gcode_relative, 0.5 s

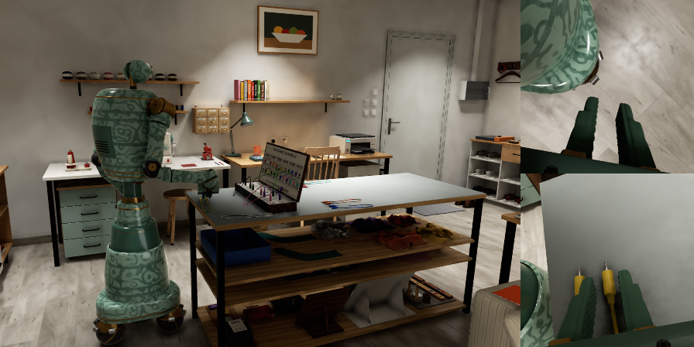R 232 -350 828, 46 61 -64, 80 -61 -1, 24. L 106 260 554, -19 0 -98, -1 100 0, 20. Base. Camera -1311 -1936 1404, 77 60 -20, 62 -79 1

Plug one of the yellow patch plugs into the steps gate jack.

T1 G91 G1 X2.6 Y3.3 Z-12.5 A0.2 B-0.1 C0.0 S0.0
